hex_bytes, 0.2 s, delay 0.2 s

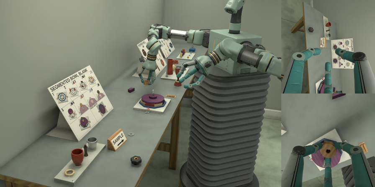R 50 639 1818, -15 99 5, 97 14 20, 37, tips 0 -26 146, 23 14 146, -24 14 146. L 193 437 1261, -80 57 -16, -53 -81 -25, 45, tips 0 30 146, 26 -16 147, -26 -16 147. Base. Camera 778, 1 37 93, 100 -1 0

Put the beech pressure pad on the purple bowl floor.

70185181C800800800D7A8008008008008008008008008008067FF800800800800AE8800800800800800800800800800800800800
